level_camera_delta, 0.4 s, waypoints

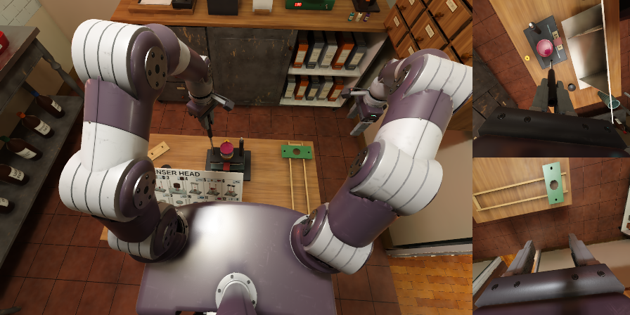R 429 621 454, 0 100 0, 6 0 100, 67. L -100 587 433, 0 100 0, -58 0 -81, 17. Base. Head 3 63. Camera 934, 0 89 45, 100 0 0

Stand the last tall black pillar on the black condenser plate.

R500500500500500500500 L500512500500500500483 B500500500 E500500
